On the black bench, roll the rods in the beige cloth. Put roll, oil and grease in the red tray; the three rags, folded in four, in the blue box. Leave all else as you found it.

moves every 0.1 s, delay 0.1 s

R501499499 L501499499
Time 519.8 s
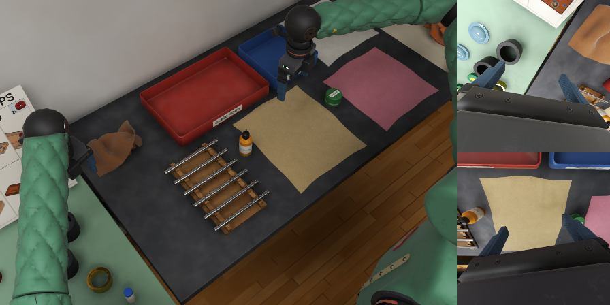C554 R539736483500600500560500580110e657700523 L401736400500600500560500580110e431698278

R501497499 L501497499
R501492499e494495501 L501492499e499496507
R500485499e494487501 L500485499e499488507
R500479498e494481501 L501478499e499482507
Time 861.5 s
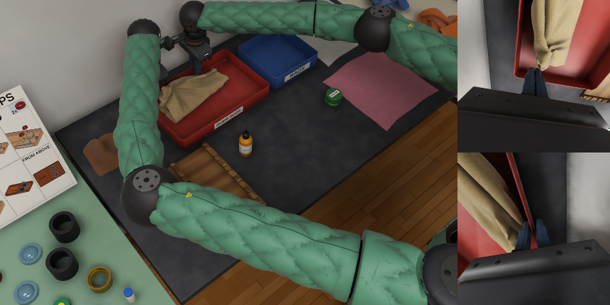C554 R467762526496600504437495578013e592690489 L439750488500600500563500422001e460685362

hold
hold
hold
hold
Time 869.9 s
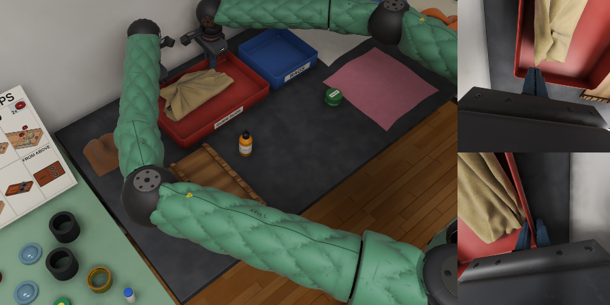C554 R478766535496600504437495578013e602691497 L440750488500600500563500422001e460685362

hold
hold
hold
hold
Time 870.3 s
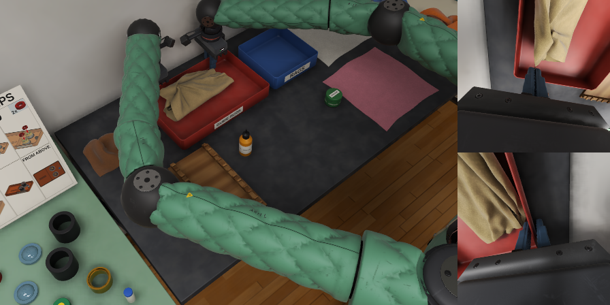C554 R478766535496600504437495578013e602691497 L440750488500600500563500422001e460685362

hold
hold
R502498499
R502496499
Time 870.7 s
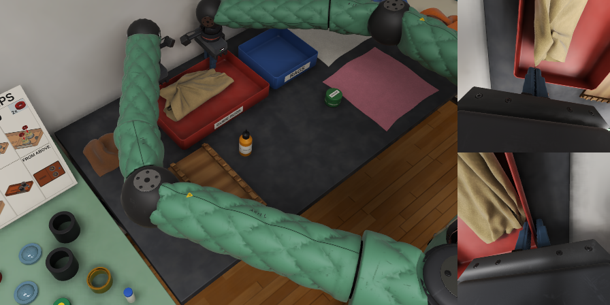C554 R478766535496600504437495578013e602691497 L440750488500600500563500422001e460685362

R502491499
R502486499
R502483499
R502481500e484496490
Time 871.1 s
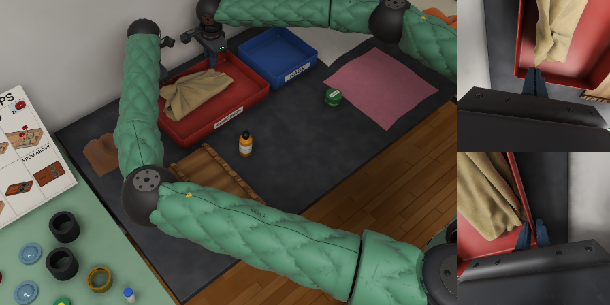C554 R478763535496600504437495578013e603689498 L439750488500600500563500422001e460685362

R502480500
R503481500
R504485499500497500500
R504487499499493501500
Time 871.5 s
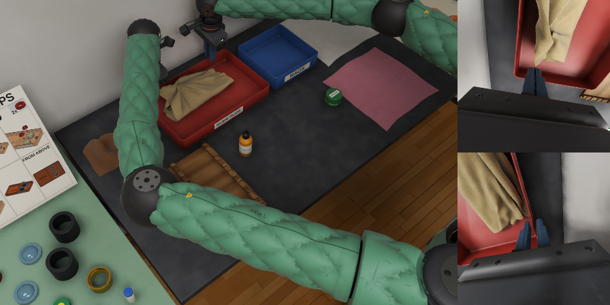C554 R479755535496600504437494578013e604685499 L439750488500600500563500422001e460685362

R504492498499488501500
R505496498499485502500
R504498497499485502500
R504498497499485502500
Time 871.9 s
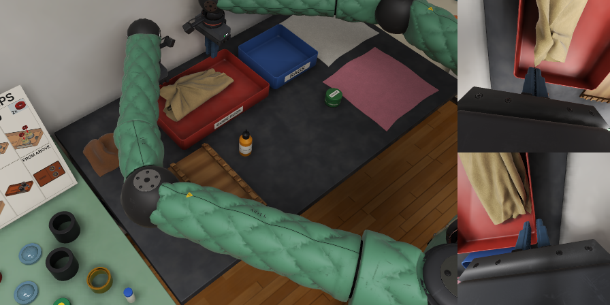C554 R480752535493600502424494564013e608684501 L440750488500600500563500422001e460685362

R504498497498484502500e490507494
R505498498498484502500
R504497497499484502500
R504498497499485502500
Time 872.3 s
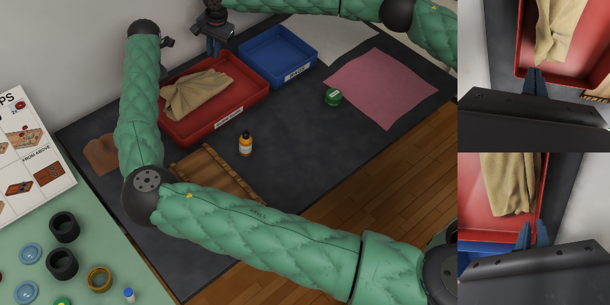C554 R481752534491600498412493547013e610685503 L439750488500600500563500422001e460686362

R504498497499485502500
R505498498499485502500
R505499498499486502500
R504499498499488501500
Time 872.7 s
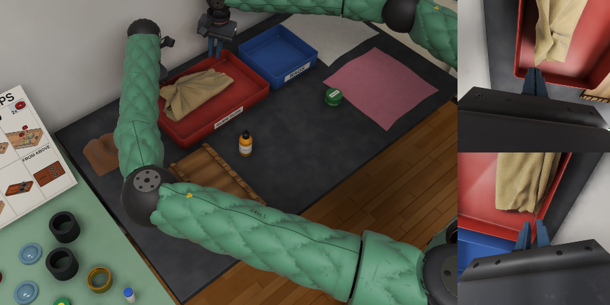C554 R482752533489599494403491523013e613687504 L439750488500600500563500422001e460686362

R503498498499491501500e487506491
R502498498499495501500
hold
hold
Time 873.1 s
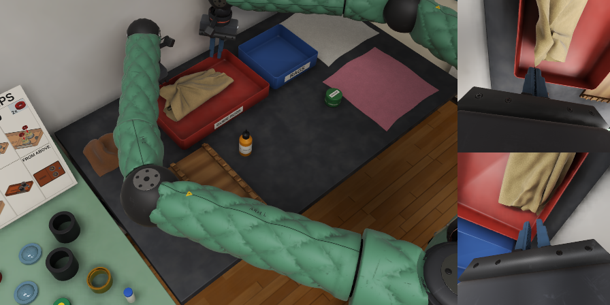C554 R483752532489599491401490512013e613686504 L439749488500600500563500422001e460684362

hold
hold
hold
hold
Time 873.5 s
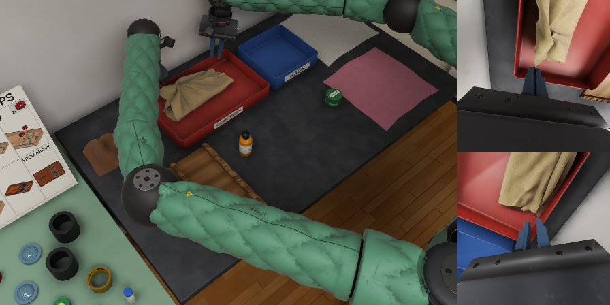C554 R483752532489599491401490512013e613687504 L439750488500600500563500422001e460685362

R502497500
hold
hold
R502498499
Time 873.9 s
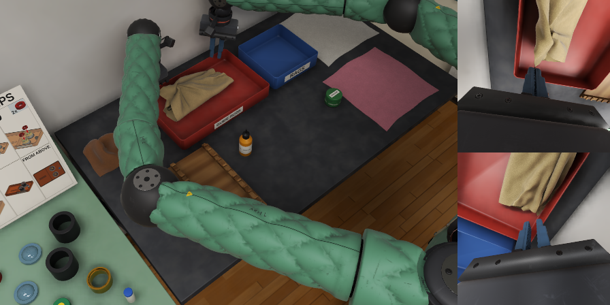C554 R483752532489599491401490512013e613687504 L440750488500600500563500422001e460685362

hold
hold
hold
hold
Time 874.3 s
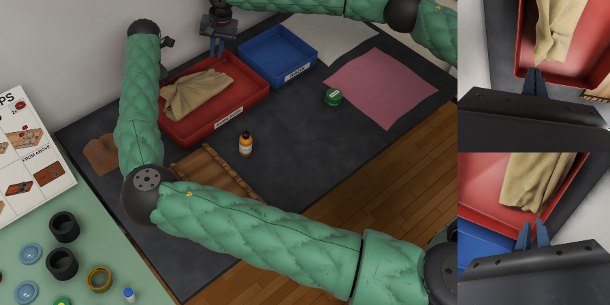C554 R483752532489599491401490512013e613687504 L439750488500600500563500422001e460685362

hold
hold
hold
hold
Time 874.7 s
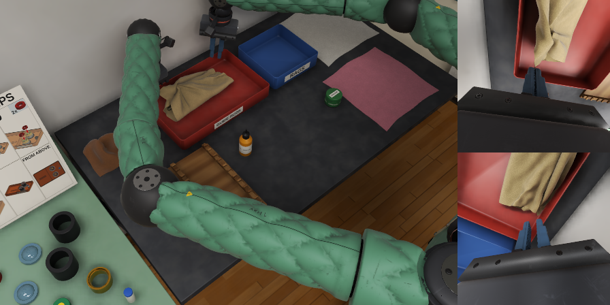C554 R483752532489599491401490512013e613687504 L440750488500600500563500422001e460685362

hold
hold
hold
hold
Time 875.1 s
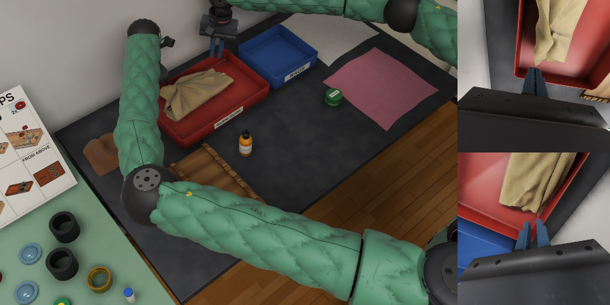C554 R483752532489599491401490512013e613687504 L440750488500600500563500422001e460685362

hold
hold
hold
hold
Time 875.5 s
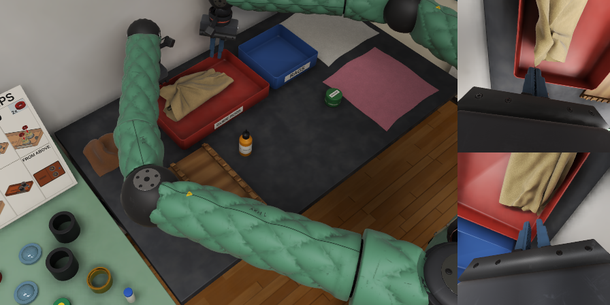C554 R483752532489599491401490512013e613687504 L440750488500600500563500422001e460685362

hold
hold
hold
hold
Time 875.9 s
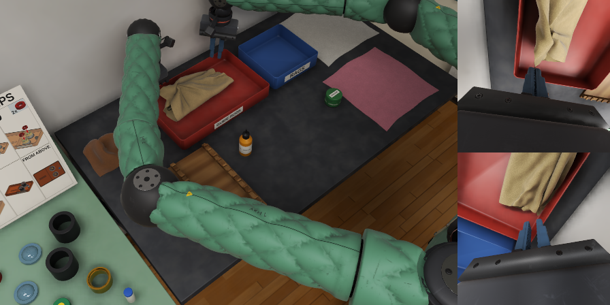C554 R483752532489599491401490512013e613687504 L440750488500600500563500422001e460685362

hold
hold
hold
hold
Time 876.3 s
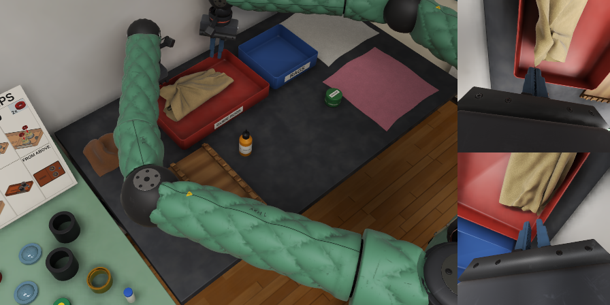C554 R483752532489599491401490512013e613687504 L440750488500600500563500422001e460685362

hold
hold
hold
hold
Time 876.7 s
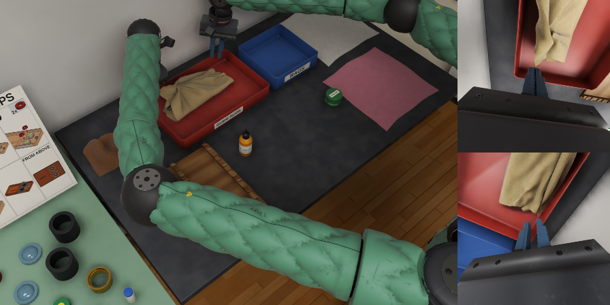C554 R483752532489599491401490512013e613687504 L440750488500600500563500422001e460685362

hold
hold
hold
hold
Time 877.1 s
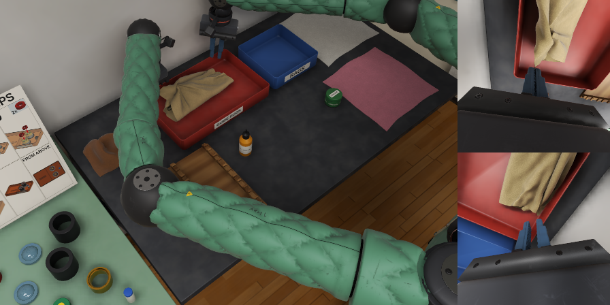C554 R483752532489599491401490512013e613687504 L440750488500600500563500422001e460685362

hold
hold
hold
hold
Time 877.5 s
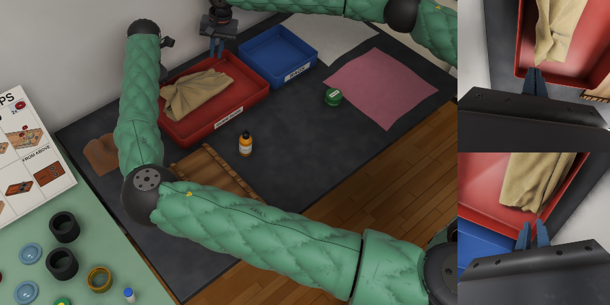C554 R483752532489599491401490512013e613687504 L440750488500600500563500422001e460685362

hold
hold
R501498500500501500500
R500498500501503499500
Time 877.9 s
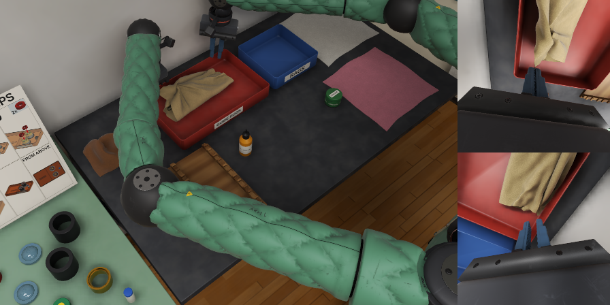C554 R483752532489599491401490512013e613687504 L440750488500600500563500422001e460685362

R499498499501507499500
R498498499501511499500
R498498500501513499500
R497498500502515498500
